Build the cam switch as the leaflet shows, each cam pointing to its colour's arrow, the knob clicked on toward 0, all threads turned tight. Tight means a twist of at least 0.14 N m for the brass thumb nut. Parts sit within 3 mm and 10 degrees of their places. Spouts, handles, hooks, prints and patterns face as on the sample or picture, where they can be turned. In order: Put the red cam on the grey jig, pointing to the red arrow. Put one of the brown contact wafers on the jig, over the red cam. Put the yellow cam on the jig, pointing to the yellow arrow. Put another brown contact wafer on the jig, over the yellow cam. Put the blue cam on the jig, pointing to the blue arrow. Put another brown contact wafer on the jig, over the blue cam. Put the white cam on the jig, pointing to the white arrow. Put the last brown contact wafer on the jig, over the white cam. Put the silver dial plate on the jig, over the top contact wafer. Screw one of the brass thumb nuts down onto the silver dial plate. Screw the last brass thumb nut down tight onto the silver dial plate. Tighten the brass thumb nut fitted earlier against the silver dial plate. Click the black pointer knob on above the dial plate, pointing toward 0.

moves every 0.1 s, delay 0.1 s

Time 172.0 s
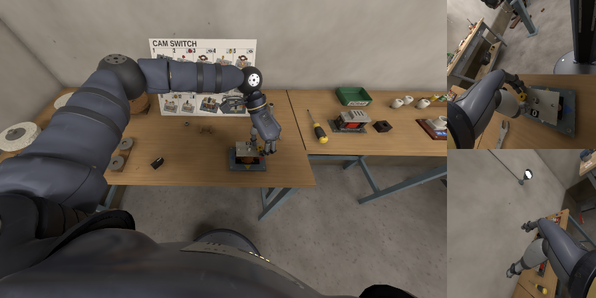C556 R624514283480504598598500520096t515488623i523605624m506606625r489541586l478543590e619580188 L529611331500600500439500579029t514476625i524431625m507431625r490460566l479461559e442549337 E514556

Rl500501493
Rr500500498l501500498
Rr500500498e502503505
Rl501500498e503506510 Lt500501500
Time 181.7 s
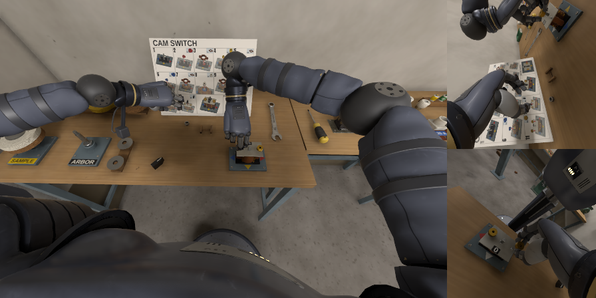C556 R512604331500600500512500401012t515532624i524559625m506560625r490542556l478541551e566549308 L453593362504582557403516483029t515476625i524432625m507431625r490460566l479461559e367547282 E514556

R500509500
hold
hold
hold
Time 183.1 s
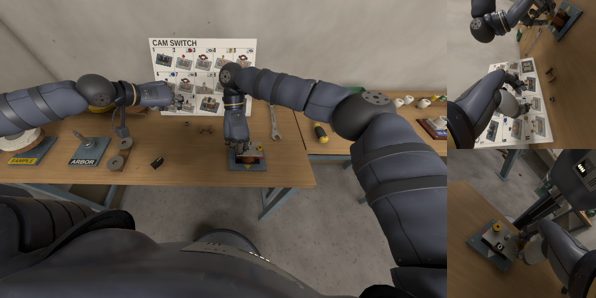C556 R512610331500600500515500401012t515532624i524559625m506560625r490542556l478541551e565552308 L453593362504582557403516483029t515476625i524432625m507431625r490460566l479461559e367547282 E514556

R500501500501533501500e526503495
R500501500501546500500m500488495
R500501500500553500500e545504487
R500501500500554501500 L500500500
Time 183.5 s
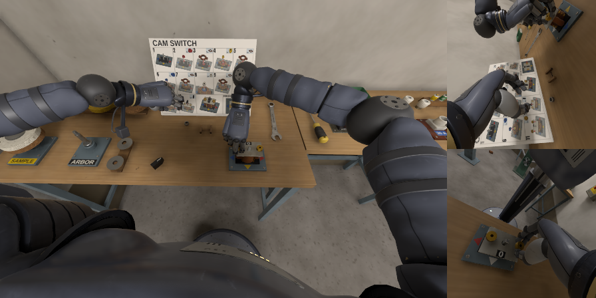C556 R512610331501600500470501405012t515532624i524559625m506560625r490543556l478541551e575554306 L453593362504582557403516483029t515476625i524432625m507431625r490460566l479461559e367547282 E514556

R500500500500555501500e549498480
R500500500500555500500
R500501501500554500500
R500501501501552501500e533476481
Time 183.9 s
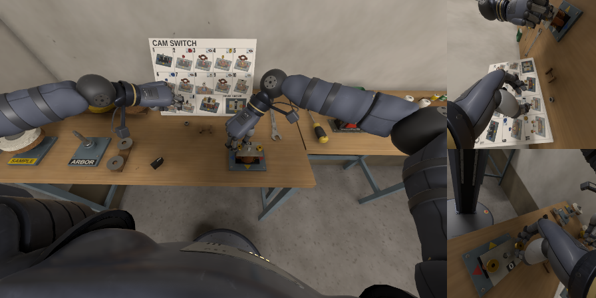C556 R512610331501600500410501457012t514532624i524559625m506560625r490543556l478541551e594553299 L453593362504582557403516483029t515476625i524432625m507431625r490460566l479461559e367547282 E514556

R500500500501545501500
R500500501500536500500
R500501501500532500500e502470496
R500501501500530500500e495465499
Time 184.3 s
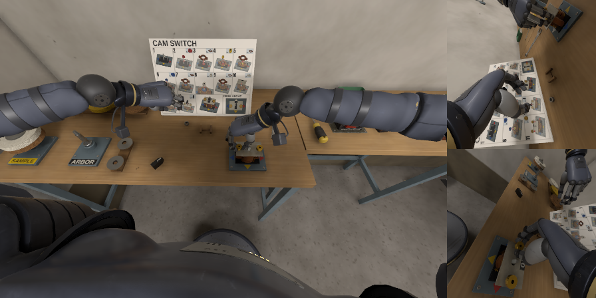C556 R512610331500600500402500522012t514532624i524559625m507560625r490543556l478541551e604543293 L453593362504582557403516483029t515476625i524432625m507431625r490460566l479461559e367547282 E514556

R500500500500529500500
R501501500500529500500
R500501500500529500500
R501501500499535500500
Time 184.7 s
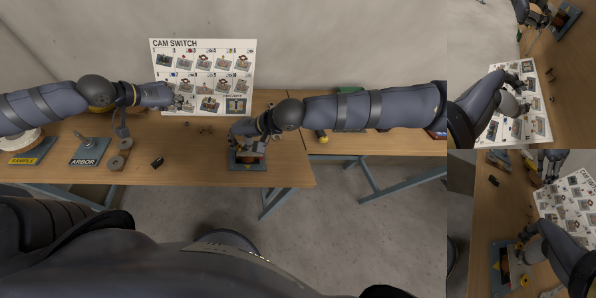C556 R512610331500600500421500561012t514532624i524559625m507560625r490543556l478541551e603533292 L453593362504582557403516483029t515476625i524432625m507431625r490460566l479461559e367547282 E514556

R501501501500542500500t504526490i498487495e485513512
R500501501500548500500
R500500500500552500500e464510522
R500500500500554499500
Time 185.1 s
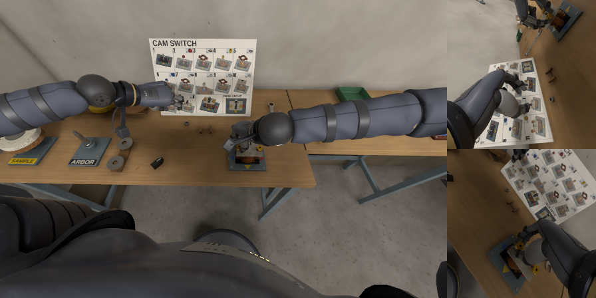C556 R512610331499600500469500595012t515532624i525559625m507560625r490543556l478541551e597538297 L453593362504582557403516483029t515476625i524432625m507431625r490460566l479461559e367547282 E514556

R500501501499555499500e452511522
R500500500499548499500t504525491m499489495
R500500500500534499500
R500500500500520499500
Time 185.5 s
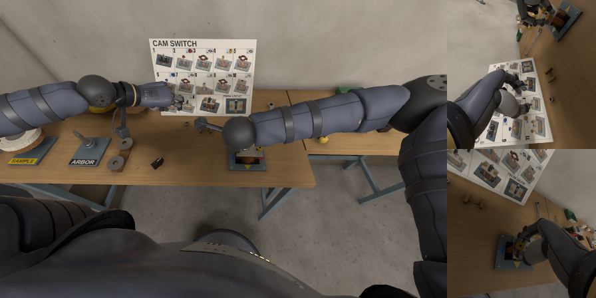C556 R512610331500600500544500590012t514532624i525559625m506560625r490543556l478541551e580543305 L453593362504582557403516483029t515476625i524432625m507431625r490460566l479461559e367547282 E514556

R501500500499509500500
hold
Rt505524491i497489495
hold
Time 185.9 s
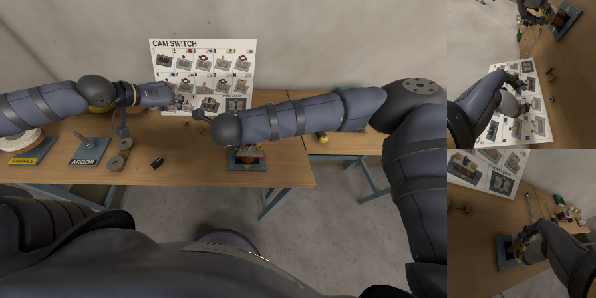C556 R512610331500600500559500581012t515531624i525558625m506560625r490543556l478541551e576545306 L453593362504582557403516483029t515476625i524432625m507431625r490460566l479461559e367547282 E514556

hold
R500497500500496500500t503521492i498490496m500491496
R500495500500488500500t501508498i499496499m500497499
R500495500500472500500t499499500i500501500m500501500e523486492
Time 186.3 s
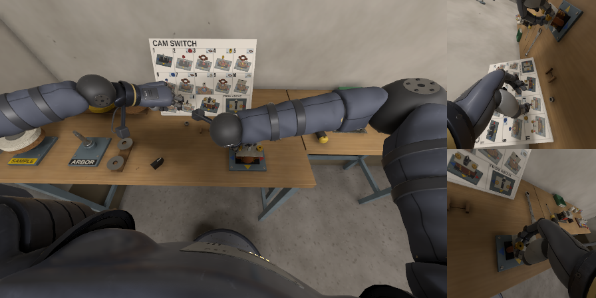C556 R512610331500600500557500582013t516531624i524559625m506559625r490543556l478541551e576544306 L453593362504582557403516483029t515476625i524432625m507431625r490460566l479461559e367547282 E514556

R500496500500457500500t499498500i500501500m500502500e536483486
R500497500500449500500t499498500i500503500m500503500e544488481
R500499499500447501500t499497500i500504500m500504500
R501500499500447501500t499495500i500507500m500507500r500499502l501498502e539494477
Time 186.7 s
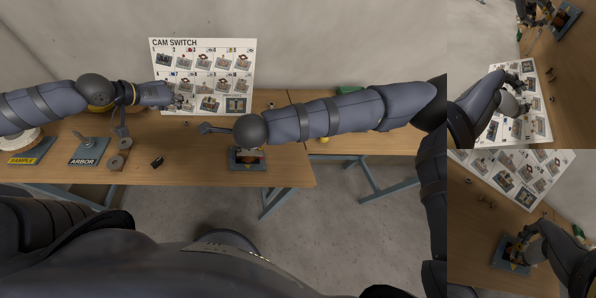C556 R512608332501600499504500600018t516528625i524561625m506562625r490543556l478541551e589539301 L453592362504582557403516483029t515476625i524432625m507431625r490460566l479461559e367547282 E514556

R501501499500449500500t499496500r500498506l501498505
R500500500500457501500t500498500r500499504l501498505e515481486
R499500500500465501500r500499507
R500500500500469501500t500501500l500500502
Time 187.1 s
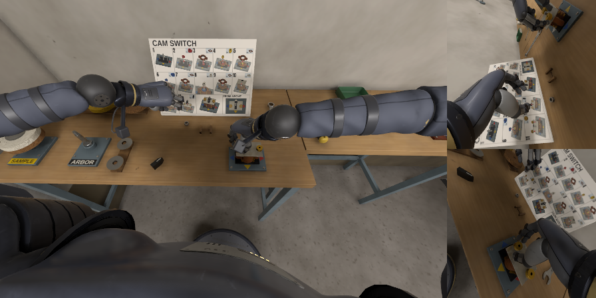C556 R512609331501600500437501577029t515524625i524568625m506569625r490541560l479539555e601534293 L453593362504582557403516483029t515476625i524432625m507431625r490460566l479461559e367547282 E514556

R501500500499471500500r500499504l500500502
R501500501500472500500
R500500500500472500500r500500501l500500502e502514502
R500501500500472500500
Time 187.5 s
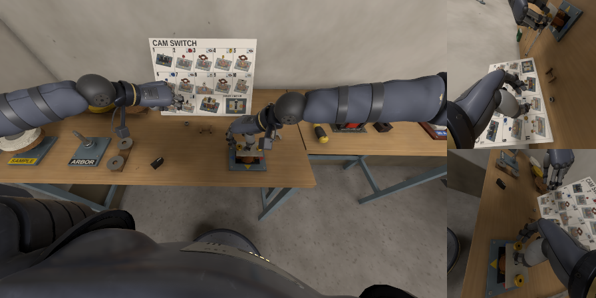C556 R512608331501600500410501543028t515525625i524568625m506569625r490540565l479539558e602530292 L453593362504582557403516483029t515476625i524432625m507431625r490460566l479461559e367547282 E514556

R499500500500468501500
R500500499500462501500
R500500499500457500500e483527513
R500500500500452500500
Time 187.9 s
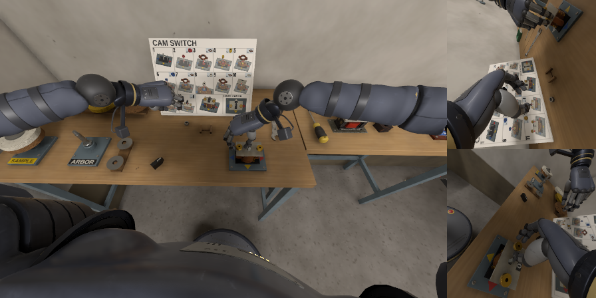C556 R512608331500600500400500496028t515525625i524568625m506569625r490540566l478539559e601543294 L453593362504582557403516483029t515476625i524432625m507431625r490460566l479461559e367547282 E514556

R499500500500449500500e464513520
R499501500500448500500
R500500500501447499500e454502519
R500500499501447499500
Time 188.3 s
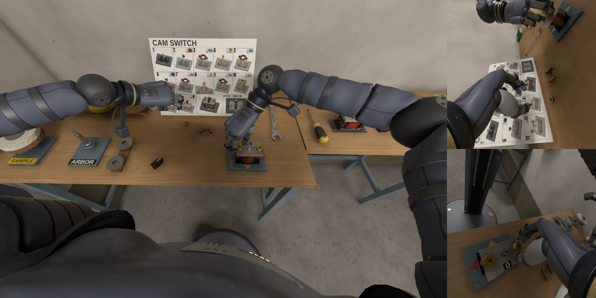C556 R512608331499600500429499430028t515525625i524568625m506569625r490540566l478539559e587550302 L453593362504582557403516483029t515476625i524432625m507431625r490460566l479461559e367547282 E514556

R500501500500452499500e458497511
R500505500500464499500
R501506500501477499500t500507500i499494500m500494500
R502505500501488499500t500505500i499496500m500496500
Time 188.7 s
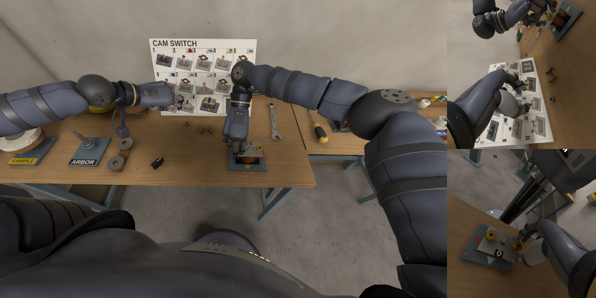C556 R512609331499600499489499401028t515525625i524568625m506569625r490540566l478539559e570551308 L453593362504582557403516483029t515476625i524432625m507431625r490460566l479461559e367547282 E514556

Rt500510497i499496499m500495498r500500499l500500499
R501500500500507499500t501518494i499492498m500492497r500500497l501501498
R500499500500519500500t503527490i499488496m499488495l501501497e515499497
R500500499500535500500r500500497
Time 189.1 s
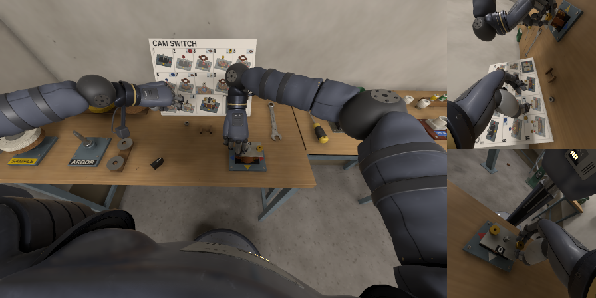C556 R512610331500600500496500400015t515532623i523562625m506562624r490540565l479539558e568551308 L453593362504582557403516483029t515476625i524432625m507431625r490460566l479461559e367547282 E514556

R500499499500547500500t504525490i498489496m500490496r500500497l500500498e539501490
R500499499500552500500m500490496r500500497l500500498
R500499498500552500500r500500497l500500498e548497481
R500499499501552501500r500500497l500501498
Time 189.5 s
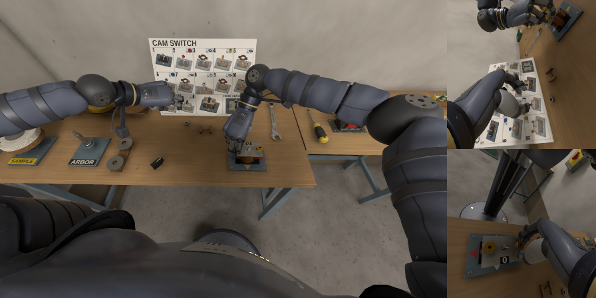C556 R512610332501600500438500422013t515533624i524562624m506561624r490540561l479540555e583551304 L453593362504582557403516483029t515476625i524432625m507431625r490460566l479461559e367547282 E514556

R499499499501552501500e541486479
R499499499500552501500t503525490i498488496r500501498l500501498
R499499499500548501500e520465485
R499499500500538501500
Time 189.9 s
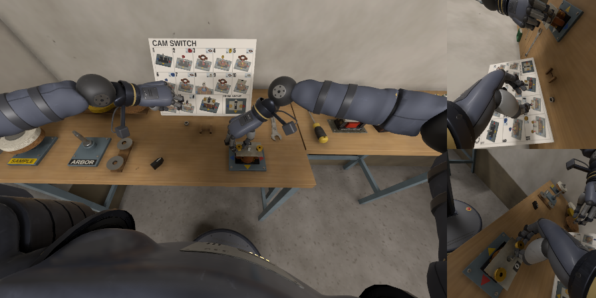C556 R512610331501600500401501487013t515533624i523562624m506561624r491540558l478541553e600546295 L453593362504582557403516483029t515476625i524432625m507431625r490460566l479461559e367547282 E514556

R499499500500529500500r499501499l500501499e497463496
R498499500500525500500
R499499500500523500500
R499499500500523500500r500501499e491481500
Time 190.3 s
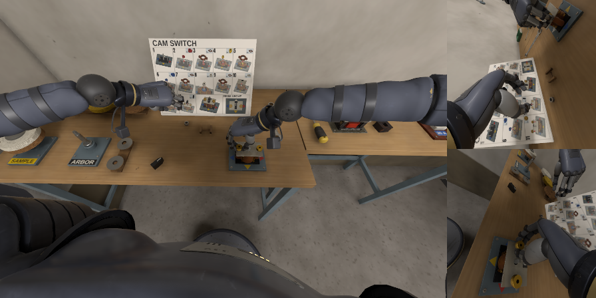C556 R512610331500600500406500535013t514533624i523561625m506561624r490542557l478542551e600529293 L453593362504582557403516483029t515476625i524432625m507431625r490460566l479461559e367547282 E514556

R499500500500524500500e502505500
R499499500500525500500e507519501
R499499501500526500500
R499500501500531500500
